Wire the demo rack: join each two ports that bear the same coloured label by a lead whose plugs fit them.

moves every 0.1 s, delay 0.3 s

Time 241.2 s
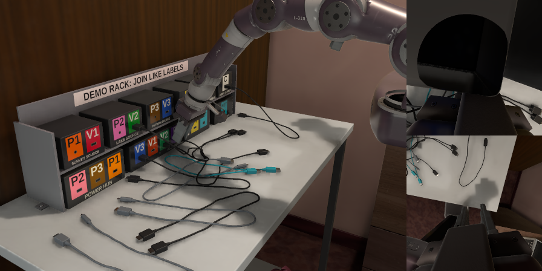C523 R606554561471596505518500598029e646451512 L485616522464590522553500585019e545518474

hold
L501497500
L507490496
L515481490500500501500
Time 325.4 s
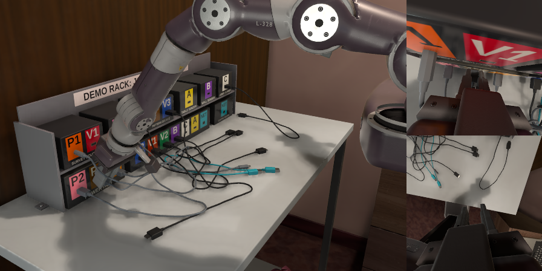C523 R591554534472596505518500598029e631452484 L444616453455585528553500585016e514515421

hold
hold
hold
L501498499
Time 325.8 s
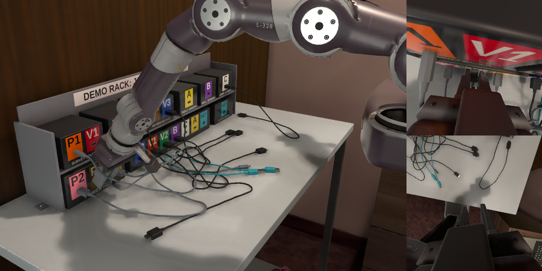C523 R591554533471596505518500598029e631452484 L444616453455585528553500585030e514515421

L508491496
L516482491500499500500
L519469488500493499500
L519459486500486499503
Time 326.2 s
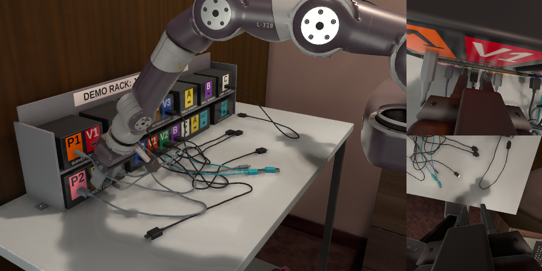C523 R591554533472596505518500598029e631452484 L444615453455585528553500585029e514515421

L519458482499480498500
L520464477499475497500
L525478468499473496500
L531492459499472496500
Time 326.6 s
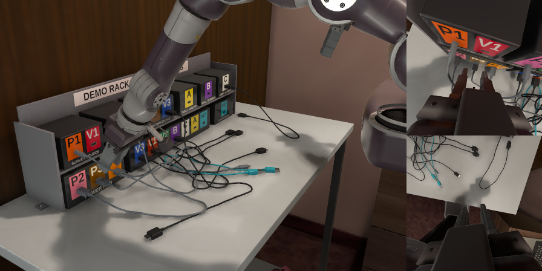C523 R591554533472596505518500598029e631452484 L451600448451585521539500592032e519501420

L532505456499472496500
L531517457499472497500
L529528461500472497500
L525534466500472497500
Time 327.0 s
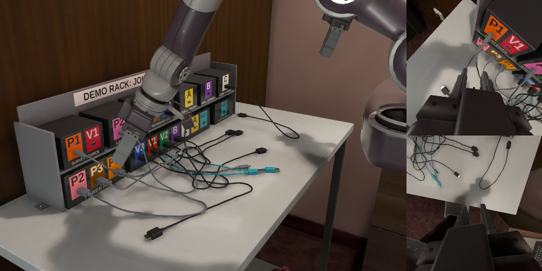C523 R591554533472596505518500598029e631452484 L462592434451587501500499600032e526485419

L521535472500472497500
L518532477501472498500
L514524483501477498500
L510516488501483498500
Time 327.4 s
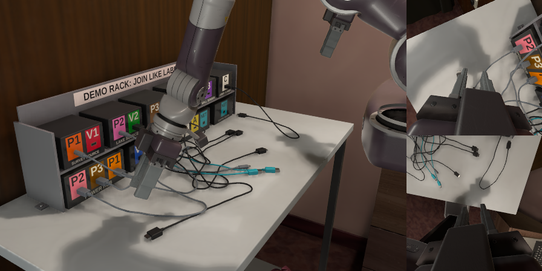C523 R591554533471596505518500598029e631452484 L472603420457589484464499593032e524489419

L507508493500490499500
L503503497500496500500
hold
hold
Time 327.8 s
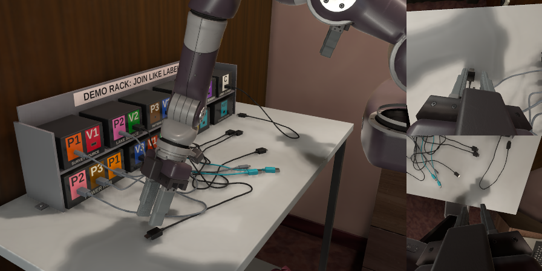C523 R591554533471596505518500598029e631452484 L478615412469591471432500573032e520497420

L501499500
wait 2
L505504502
L509509505
L507512504
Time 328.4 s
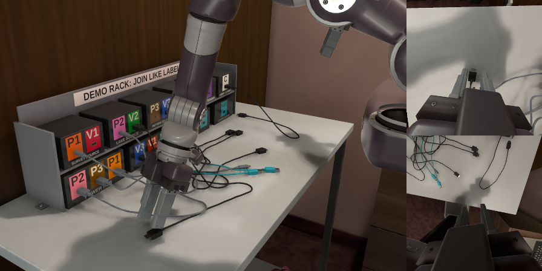C523 R591554533471596505518500598029e631452484 L479616412469591471431500572032e520498420

L503513501
L501511499
L501507499
L501503500
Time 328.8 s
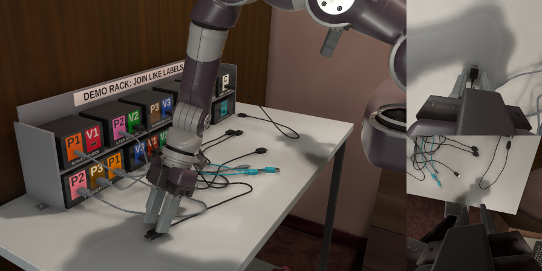C523 R591554533471596505518500598029e631452484 L481620413469591471431500572032e519501422

hold
hold
L501500499500500500467
hold
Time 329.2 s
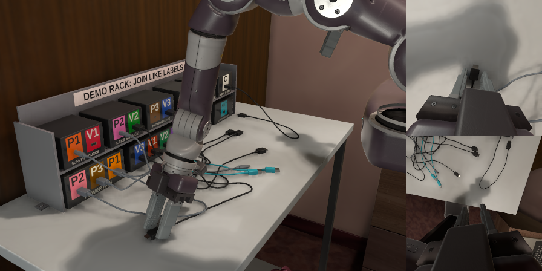C523 R591554533471596505518500598029e631452484 L481623413469591471431500572033e519504422

hold
hold
L500500500
hold
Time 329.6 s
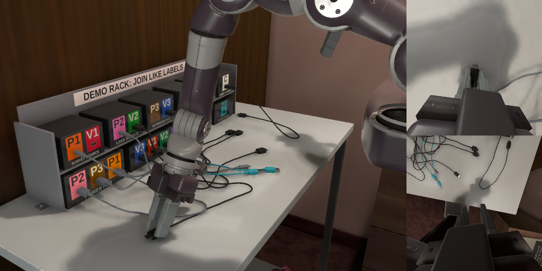C523 R591554533471596505518500598029e631452484 L481623413469591471431500572019e519504422

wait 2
L500492500502503500500
L499482500504506500500
L495466503507512501500
L489454508510519502500
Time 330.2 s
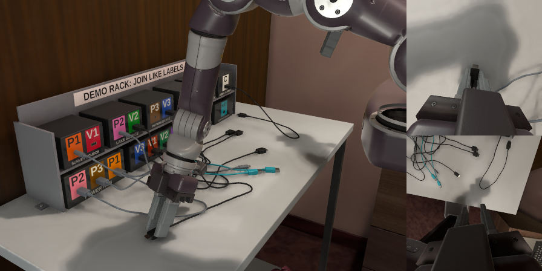C523 R591554533471596505518500598029e631452484 L481623413469591471431500573019e519505422

L483453517510523503500
L478458525509525504500
L475463533507527505500
L473467539505529505500
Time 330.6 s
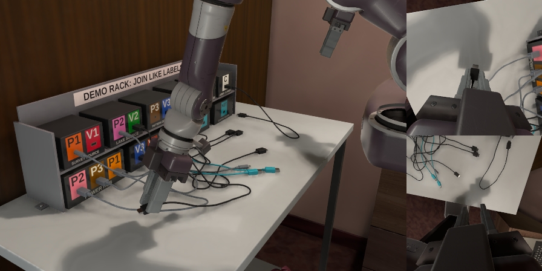C523 R591554533471596505518500598029e631452484 L477607416463592490450489586019e523491416

L471474543502531505500
L469483544499532506500
L469493542495531505500
L472501537492529505500
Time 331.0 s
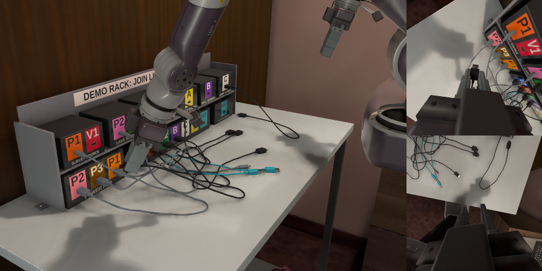C523 R591554533472596505518500598029e631452484 L466592431458589515490479597019e528483411

L479505528489527504500
L487504519488524503500
L494502510492515502500
L499500504
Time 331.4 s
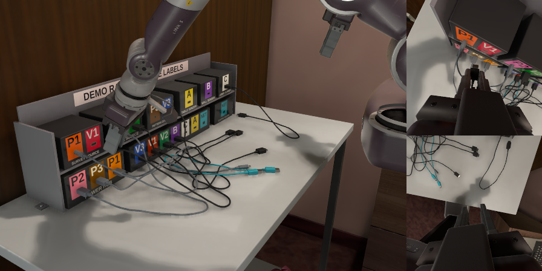C523 R591554533471596505518500598029e631452484 L454591446461589524531487594019e523490416

L501499501500501501500
hold
hold
hold
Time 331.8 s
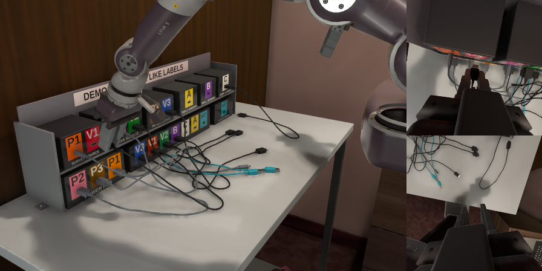C523 R591554533471596505518500598029e631452484 L450592452464591523552499585019e520495419

hold
hold
hold
hold
L496499499
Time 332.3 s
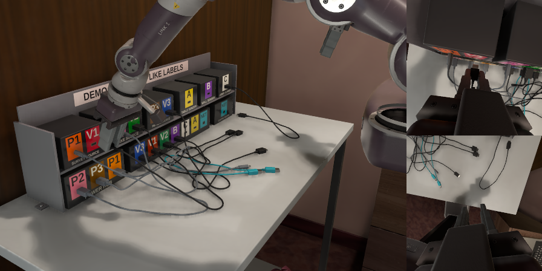C523 R591554533471596505518500598029e631452484 L450592452464590523552499585019e520495420

L491499499499500500500
L491499501
L494500502
L496501502
L496501503
